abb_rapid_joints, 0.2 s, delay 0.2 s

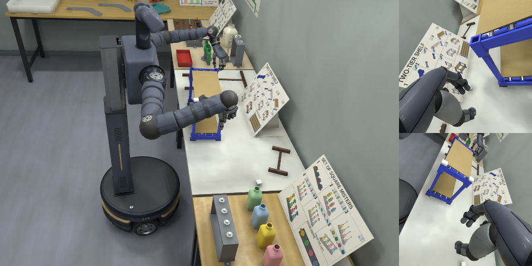R joints 83 104 -61 103 130 -92 -58, 328 -469 337, 1 0 -100, 42 91 0, 37, tips 15 20 124, 24 72 125, 6 73 125, -10 40 66, -21 39 60. L joints 60 55 -47 93 99 -77 -37, 542 248 211, -2 -5 -100, -38 92 -4, 35, tips 14 -22 124, 24 -72 125, 7 -72 126, -10 -40 66, -21 -40 59. Torso joints 653. Base. Camera -127 -1542 1222, 24 73 -63, 96 -25 8
T_ROB_R: MoveAbsJ [82.8,104.2,-61.3,102.5,129.7,-92.4,-58.4], vmax, fine, tool0;
T_ROB_R: g_MoveTo 37.2;
T_ROB_R: Set_thumb [14.9,20.4,123.8];
T_ROB_R: Set_index [23.6,72.5,125.0];
T_ROB_R: Set_middle [6.5,72.8,125.3];
T_ROB_R: Set_ring [-9.8,39.9,66.1];
T_ROB_R: Set_little [-21.1,38.8,60.0];
T_ROB_L: MoveAbsJ [59.7,55.2,-47.2,93.3,98.6,-76.9,-36.6], vmax, fine, tool0;
T_ROB_L: g_MoveTo 35.4;
T_ROB_L: Set_thumb [14.5,-21.7,124.4];
T_ROB_L: Set_index [23.5,-72.1,125.5];
T_ROB_L: Set_middle [6.7,-72.1,125.5];
T_ROB_L: Set_ring [-9.7,-40.1,66.1];
T_ROB_L: Set_little [-21.1,-39.6,59.0];
Set_torso [652.8];
Set_base [0.0,0.0,0.0];

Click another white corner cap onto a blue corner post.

T_ROB_R: g_MoveTo 37.1;
T_ROB_R: Set_thumb [14.5,20.2,123.9];
T_ROB_R: Set_middle [6.3,72.6,125.4];
T_ROB_R: Set_ring [-9.8,39.9,66.0];
T_ROB_R: Set_little [-20.8,38.8,60.1];
T_ROB_L: MoveAbsJ [61.7,40.8,-52.2,80.3,89.8,-73.2,-38.4], vmax, fine, tool0;
T_ROB_L: g_MoveTo 37.9;
T_ROB_L: Set_thumb [14.6,-20.6,124.4];
T_ROB_L: Set_index [23.5,-72.4,125.5];
T_ROB_L: Set_middle [6.7,-72.7,125.5];
T_ROB_L: Set_ring [-9.8,-40.0,65.9];
T_ROB_L: Set_little [-20.8,-39.6,59.1];
